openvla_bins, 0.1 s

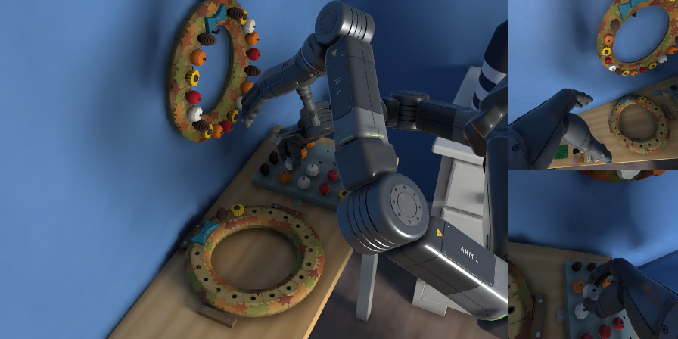R 96 -21 1570, 6 75 66, -45 -57 69, 25, tips 15 26 124, 24 65 126, 6 67 125, -9 40 59, -21 40 54. L 52 -95 1098, 5 75 66, 97 11 -21, 96, tips 15 12 123, 21 -106 124, 4 -106 125, -13 -107 122, -28 -104 102. Base. Camera 1139, -5 -75 -66

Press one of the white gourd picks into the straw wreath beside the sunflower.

116 138 119 127 122 124 27 128 128 128 128 128 128 128 128 128 128 129 128 128 128 127 128 128 128 128 128 128 255 128 128 128 128 128 128 128 128 128 128 128 128 128 128 128 128 128 128
